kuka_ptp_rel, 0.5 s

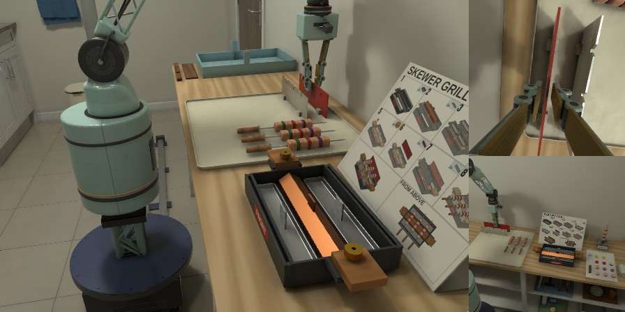R joints 4 31 110 0 39 88, 729 -55 84, 0 0 -100, -100 4 0, 20. Torso joints 16. Base. Camera 189 -1305 482, 17 88 -45, 98 -21 -3

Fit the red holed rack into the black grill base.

PTP_REL {A1 0.00, A2 0.05, A3 -0.05, A4 0.00, A5 0.06, A6 -0.01}
GRIP(0.7)
